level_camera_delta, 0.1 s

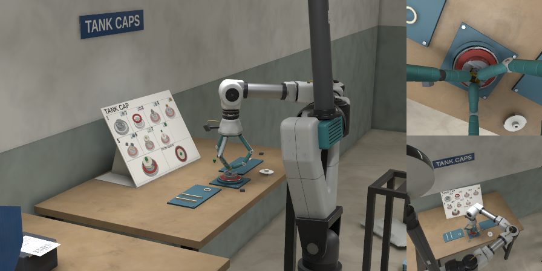R 94 699 2142, 0 100 0, 47 0 88, 11, tips 0 -12 166, 11 5 168, -11 5 167. Base. Camera 731, 0 25 97, 100 0 0

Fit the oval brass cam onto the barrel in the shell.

R502504503500500500489t500502499i498499499m501498499 B500500500
